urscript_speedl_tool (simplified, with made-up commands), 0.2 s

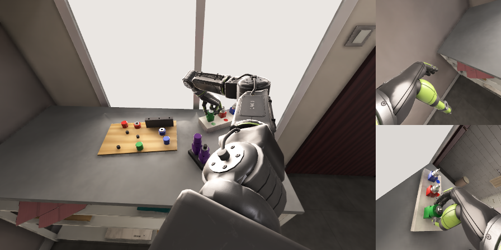R 123 487 656, 1 100 -1, 100 -1 6, 29, tips 13 24 124, 25 67 125, 6 69 126, -10 43 56, -22 42 51. L -547 344 72, 0 100 0, 89 0 -46, 96, tips 15 12 123, 21 -106 124, 4 -106 125, -13 -107 122, -28 -104 102. Base. Head -63 41. Camera 575, 0 66 75, 100 0 0

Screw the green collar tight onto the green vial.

right: speedl(in_tool([0.004, 0.000, -0.006, 0.00, 0.00, -0.05]), a=5)
right: rq_move(168)
right: set_thumb([-0.017, -0.051, 0.008])
right: set_index([0.006, 0.031, 0.005])
right: set_middle([0.001, 0.036, 0.007])
right: set_ring([0.000, 0.000, 0.000])
right: set_little([0.000, 0.000, 0.000])
left: speedl(in_tool([0.000, 0.000, 0.000, 0.00, 0.00, 0.00]), a=5)
left: rq_move(0)
left: set_thumb([0.000, 0.000, 0.000])
left: set_index([0.000, 0.000, 0.000])
left: set_middle([0.000, 0.000, 0.000])
left: set_ring([0.000, 0.000, 0.000])
left: set_little([0.000, 0.000, 0.000])
set_base([0.000, 0.000, 0.00])
set_head([0.00, 0.00])
